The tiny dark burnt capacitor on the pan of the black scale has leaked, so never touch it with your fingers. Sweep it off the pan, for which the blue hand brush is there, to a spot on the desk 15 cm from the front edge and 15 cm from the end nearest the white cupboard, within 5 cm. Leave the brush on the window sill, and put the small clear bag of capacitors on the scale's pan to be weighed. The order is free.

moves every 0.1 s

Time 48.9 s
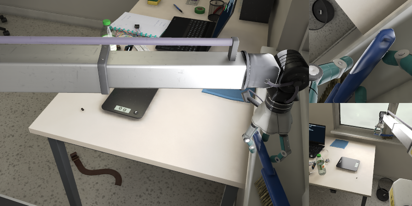C542 R575655379499600499600501505055t500477648i537522646m465521645e551593381

Rt500499501i506503500m492505500
Rt500505501i501500500m497501500
Rt500508500i498498500m501499501
Rt500507498
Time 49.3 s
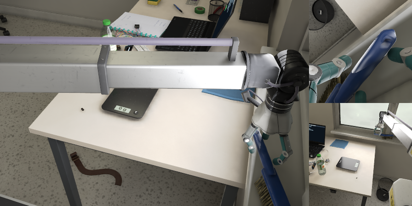C542 R575655379499600500600501505062t500479649i542525646m458524645e551593381

Rt500505498
Rt500503499
hold
Rt500501500
Rt500490500i511506501m489506501
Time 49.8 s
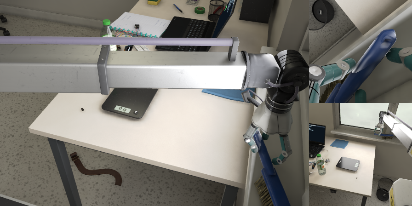C542 R575655379499600500600501505058t500484647i541524646m459524646e551593381

Rt500486500
Rt500480503i509505500m491505500
Rt500477502
Rt500478501
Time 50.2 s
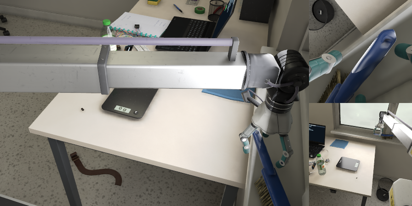C542 R575655379499600500600501505090t500459649i551530647m449530647e551593381

Rt500480499
Rt500481498
hold
hold
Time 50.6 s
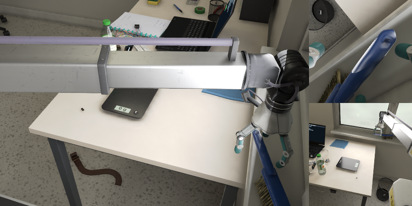C542 R575655379499600500600501505105t500437647i552530647m448530647e551593381

Rt500498499
hold
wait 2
R502500505
R503500511
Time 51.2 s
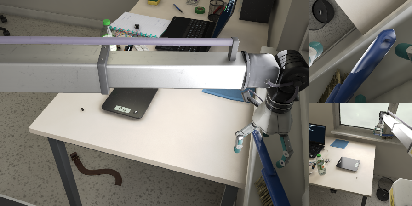C542 R575655379499600500600501505106t500436647i552530647m448530647e551593381

R503500521
R503500530
R502500540
R500500547
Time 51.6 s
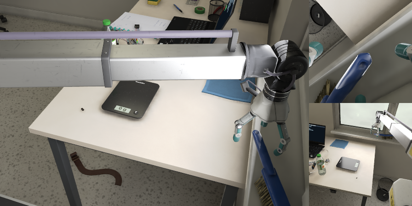C542 R577655391499600499600501505106t500436647i552530647m448530647e552593392

R497500553501501500500
R494500555501503500500
R487500556500508500500
R480500556500513500500
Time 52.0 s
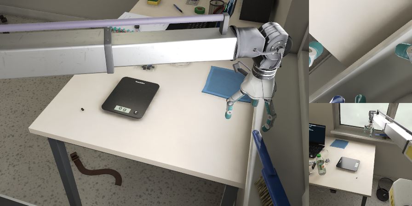C542 R574655414499600500600501500106t500436647i552530647m448530647e550593412

R471500555500518500500
R466500554500523500500
R462500554500525500500
R462500553501526500500
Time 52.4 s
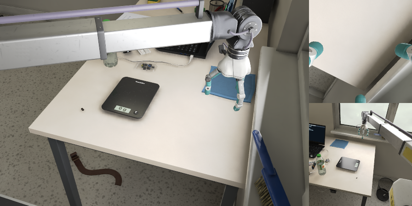C542 R561655437499600500595501470106t500436647i552530647m448530647e537593432

R462500553501526499500
R462500553500527500500
R461500553500527500500
R462500553500526500500
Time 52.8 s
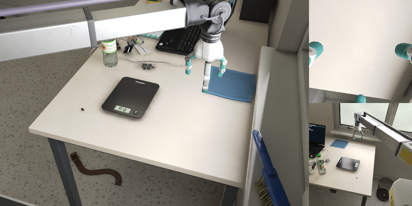C542 R546655459499600500577501436106t500436647i552530647m448530647e522593452

R461500553500526500500
R462500553500526500500
R462500553500527500500
R462500553501527500500
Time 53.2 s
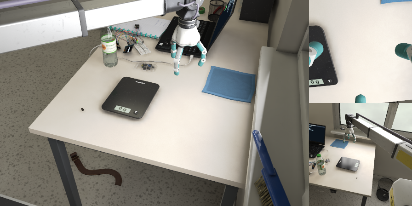C542 R530655481500600500549500413106t500436647i552530647m448530647e507593471

R462500553501526500500
R462500553500526500500
R462500553500527500500
R462500553500527500500
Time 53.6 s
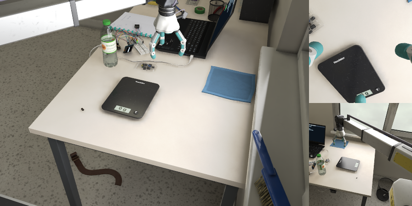C542 R514655504500600500513500401106t500436647i552530647m448530647e493593491

R462500551500526500500
R464500549500524500500
R470500541500521500500
R477500532501516500500
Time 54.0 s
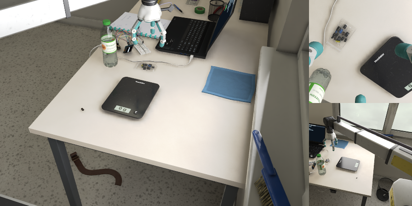C542 R500655524500600500479500402106t500436647i552530647m448530647e480593509

R487500518501509500500
hold
R500500500
hold
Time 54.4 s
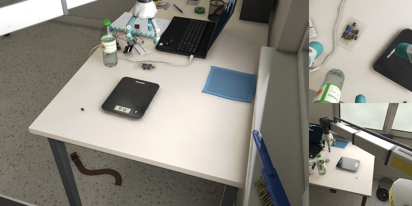C542 R497655529500600500471500404106t500436647i552530647m448530647e477593513

Rt500502500i495497500m505497500
hold
Rm505497500
Ri497498500m504498500
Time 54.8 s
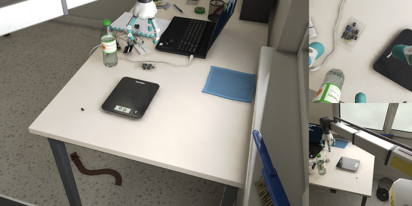C542 R497655529500600500471500404097t500438647i547527647m453527647e477593513

Ri497498501m503498501
Ri497498501m503498501
Ri497498501m503498501
Rt500499500i496498500m504498500
Ri496498500m504498500
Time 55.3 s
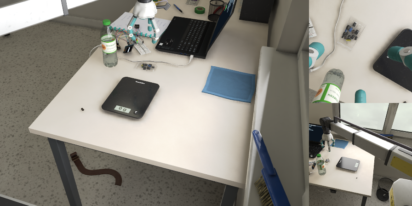C542 R497655529500600500471500404090t500438647i542525647m458524648e477593513

Ri496498500m504498500
hold
Ri497498500m503498500
Rm503498500
Ri497498500
R500504500m503498500e501504501
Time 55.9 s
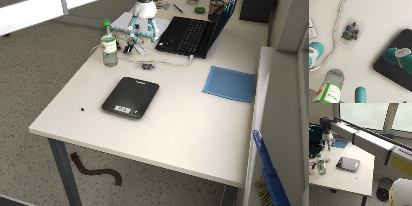C542 R497655529500600500471500404083t500437647i538522648m463521648e477593513

R500510500i497498500e501511501
R500518500m503498500e501518501
R500525500i497498500e501522501
R500530500m503499500e501524501
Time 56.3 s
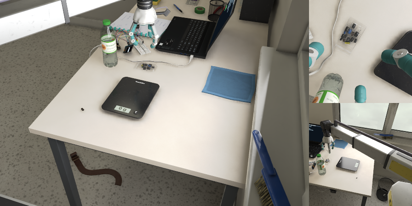C542 R497663529500600500471500404079t500437647i535520648m466520648e477600513

R500530500i498499500m503499500e501523501
R500530500i498499500m503499500e500523501
R500530500i498499500m503498500e500523500
R500530500i498499500e500523500
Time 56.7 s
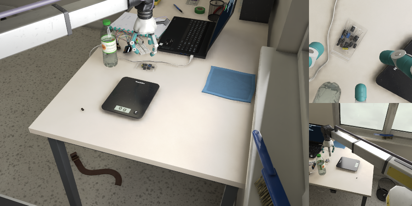C542 R497673529500600500471500404075t500437647i533519648m469518648e477610513

R500529500i498499500m503498500e500523500
R500529500i498499500e500523500
R500529500i498499500m503498500e500523500
R500526499i498499500m503498500e500523500
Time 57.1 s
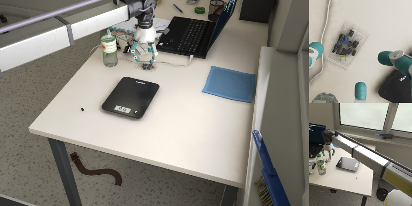C542 R497683529500600500471500404071t500437647i531518648m472516648e477620513

R500521499i498499500m503498500e500521500
R500512500i498499500m503498500e500512500
Ri497499500m503498500
Ri497499500m503498500
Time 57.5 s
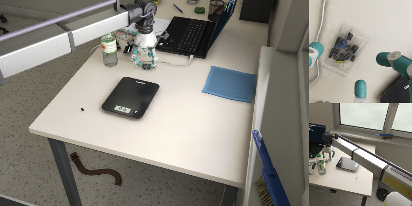C542 R497687529500600500471500404066t500437647i528516648m476514648e477626513

Ri497498500m503498499
Rm504498499
Ri497498500
Ri497498500m503498500
Ri497498500m503498500
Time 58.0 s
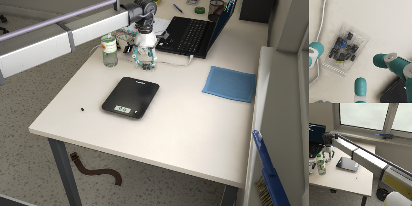C542 R497687529500600500471500404059t500437647i524514648m480511647e477625513

Ri497498500
Ri497498499
Ri496498499
R500503499
R500510499e500510500
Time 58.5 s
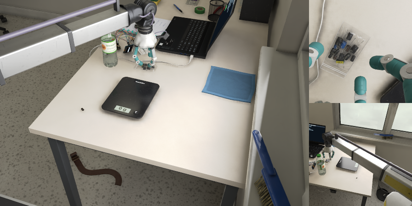C542 R497688529500600500471500404054t500437647i519511647m482510647e477626513

R500518500i498499500e500518501
R500522500i499499500e500522501
R500521500e500521501
R500514500e501515501
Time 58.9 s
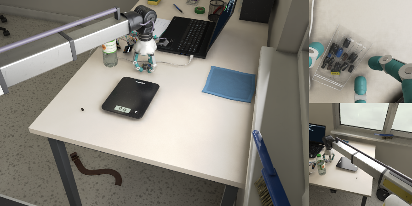C542 R497696529500600500471500404053t500437647i518511647m482510647e477634513

R500506500
hold
Rm498502501
Rm498503501
Rm499504501
hold
R500499501m500504501
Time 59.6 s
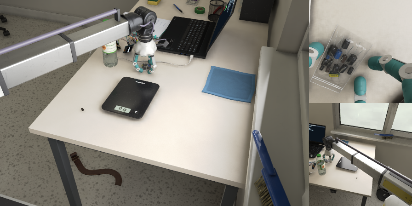C542 R497697529500600500471500404053t500437647i518510646m482510646e477635513

R500498501
R500498500m499500501
hold
hold
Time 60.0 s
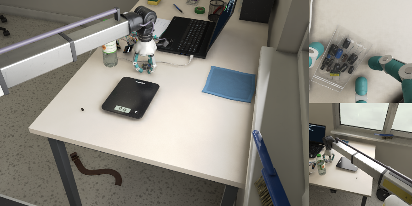C542 R497696529500600500471500404054t500437647i518510647m481511647e477635513

Rt500503500
Rt500508501
hold
Rt500508500
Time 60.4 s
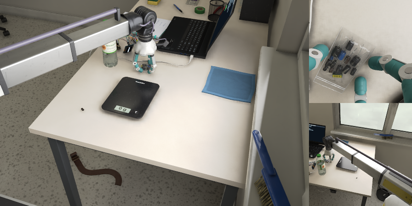C542 R497696529500600500471500404049t500445647i518510647m481511647e477635513

Rt500508500
Rt500508500
Rt500508500
Rt500508499m501499499
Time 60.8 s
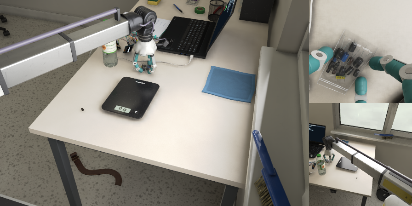C542 R497696529500600500471500404046t500451647i518512647m482512647e477635513

Rt500509499i499497499m501498499
Rt500509499i499496499m501496499
Rt500509499i498495499m501495499
Rt500509499i498494499m502495499
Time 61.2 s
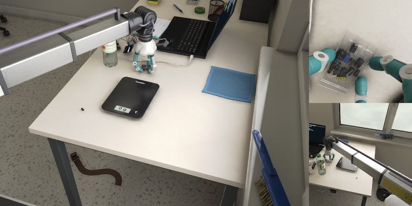C542 R497696529500600500471500404044t500454647i518512647m482511647e477635513

hold
R500499500
R500494500e501494501
R500486500e501487501
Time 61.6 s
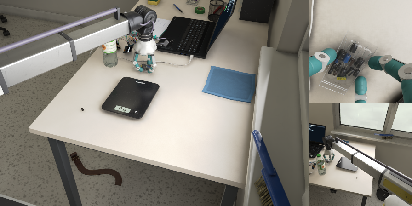C542 R497695529500600500471500404042t500455647i518511647m482511647e477634513

R500480500e500480501
R500479500e500479501
R500484500e500484501
R500492500
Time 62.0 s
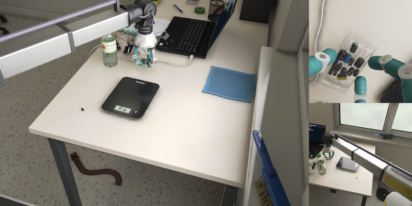C542 R497687529500600500471500404041t500456647i518510647m482510647e477626513

hold
hold
hold
R499500498
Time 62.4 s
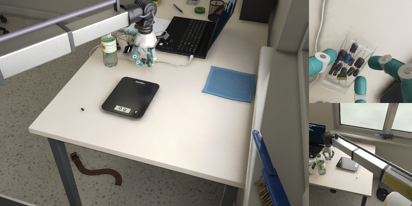C542 R497687529500600500471500404041t500456647i518510647m482510647e477626513

R497500488
R495499476
R494499466
R493500462
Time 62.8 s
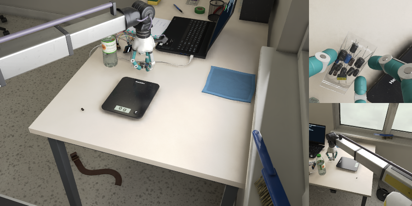C542 R495687519500600500471501404041t500456647i518510647m482510647e475626505

R492500458
R491500456499500501500
R491500455
R492500455
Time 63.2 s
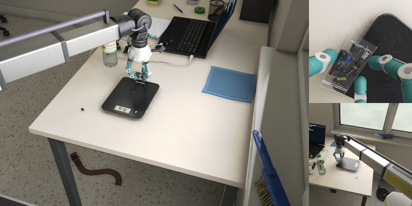C542 R491687500499600500471500404041t500456647i518510647m482510647e471626488

R491500457
R492500459
R493500464
R495500471
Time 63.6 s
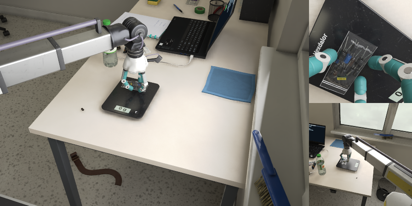C542 R487687484499600500471500404041t500456647i518510647m482510647e466626473

R497500483
R499500494
hold
hold
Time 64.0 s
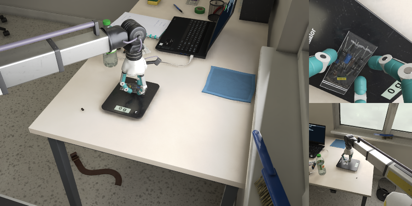C542 R487687481499600500471500404041t500456647i518510647m482510647e465626469

R500500500
R500502500
R500508500e499508500
R500513500e499513500
R500513500e499513500
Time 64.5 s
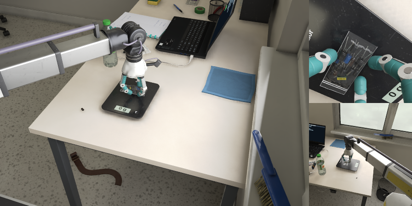C542 R487690481499600500471499404041t500456647i518510647m482510647e465629469

hold
hold
Rt500501500i499497499m499501500
Rm499502500
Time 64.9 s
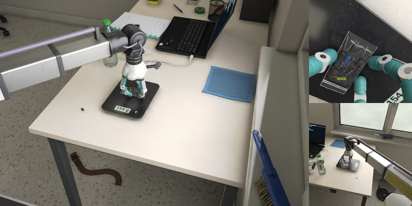C542 R487692481500600500471499404041t500456647i518510647m482510647e465630469

Rt500503499
Rt500499500i501500500m498502500
Rt500493500i502501499
Ri502501500m497501500
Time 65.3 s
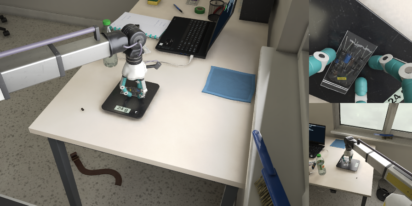C542 R487692481500600500471499404045t500453647i519510647m480512647e465630469

Rt500493500m497501500
Rt500493500i503502500m497501500
Rt500493500m497501500
Rt500493499i502502500m497501500
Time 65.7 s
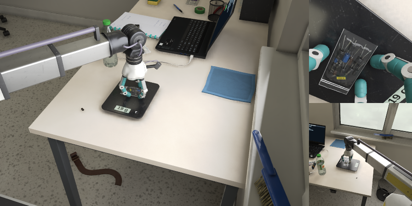C542 R487692481499600500471499404056t500444647i522512646m477513647e465630469

Rt500493499i503503500m497502500
Ri503503500m497502500
Rt500497500i503502500m497502500
Rt500498500i504502500m496502500
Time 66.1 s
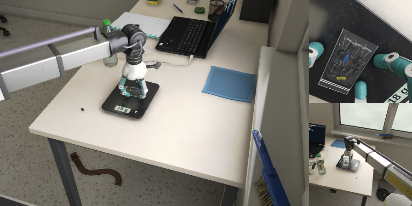C542 R487692481500600500471499404065t500437646i525515646m474515647e465630469

Ri504502501
Rt500498501i504502501m496502501
Rt500498500i504502500m496502500
R500498500t500498500i503502500m496502500
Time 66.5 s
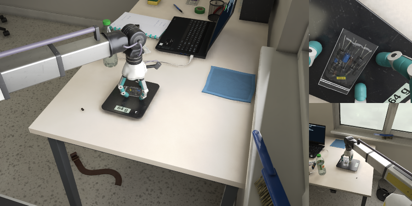C542 R487692481500600500471499404073t500434647i529517647m470517647e465630469

R500492500t500497500i504502500m497502500e499492500
R500483500t500498500i504502500m496502500e499484500
R500475500t500498500i504502500m496502500e499478500
R500470500t500498500i504502500m496502500e499476500
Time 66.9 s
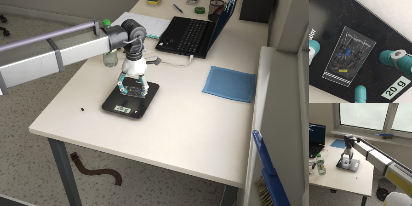C542 R487686482499600500471499404081t500432647i533519647m465520647e465625469

R500470499i504502500m496502500e499477500
R500470499t500498500i504502500m496502500e499477500
R500471500i504502500m497502500e499477500
R500472500i504502500m497502500e499477500
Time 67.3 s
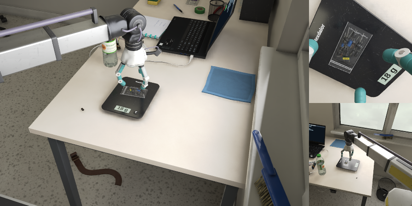C542 R487676481499600500471499404089t500429647i538521647m461522647e465614469

R500476500i503502500m497502500e499477500
R500484500i503502500e499484500
hold
hold
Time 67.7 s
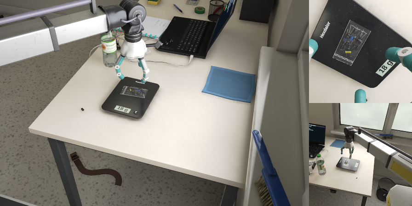C542 R487669481500600500471500404094t500429647i541523647m459524647e465608469

Ri501501500
hold
hold
hold
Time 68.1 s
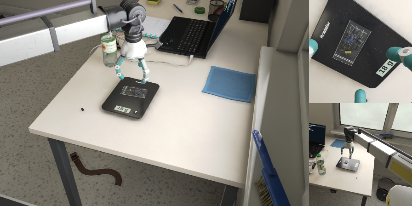C542 R487670482500600500471499404095t500429647i542524647m458524647e465608469

hold
hold
hold
hold
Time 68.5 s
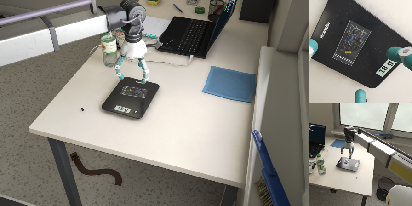C542 R487670481500600500471499404095t500429647i542524647m458524647e465608469

done
